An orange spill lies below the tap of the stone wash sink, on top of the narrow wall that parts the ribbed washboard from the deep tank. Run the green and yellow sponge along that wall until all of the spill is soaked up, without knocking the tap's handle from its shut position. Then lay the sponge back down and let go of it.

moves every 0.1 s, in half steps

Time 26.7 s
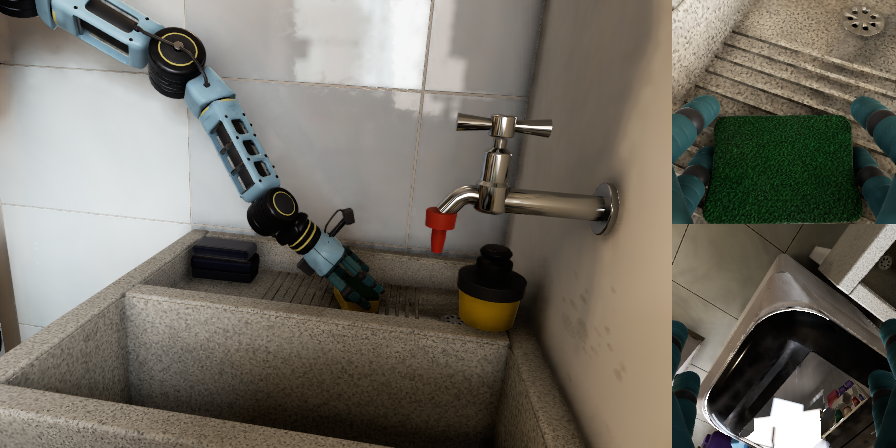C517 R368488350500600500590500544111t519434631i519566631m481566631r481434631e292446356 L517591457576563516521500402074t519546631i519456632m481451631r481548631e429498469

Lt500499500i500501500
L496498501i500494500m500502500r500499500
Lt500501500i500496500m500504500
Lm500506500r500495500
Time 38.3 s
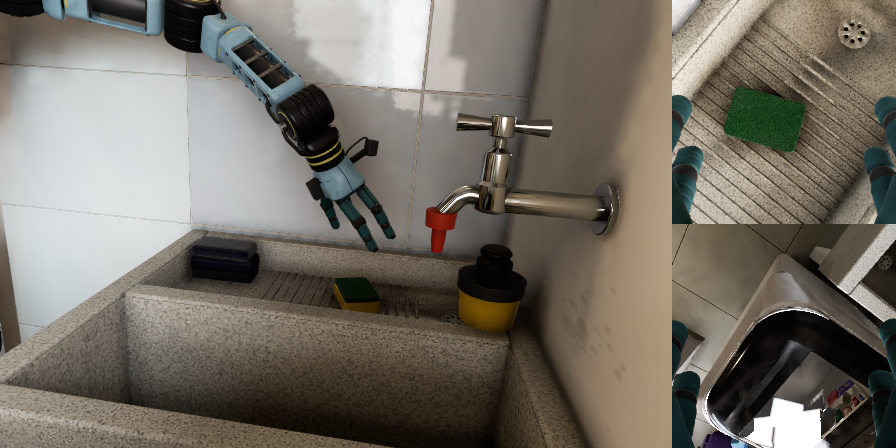C517 R368488350500600500590500544111t519434631i519566631m481566631r481434631e292446356 L513560449545586525548500412110t519563631i519437631m481437631r481563631e433478478

done
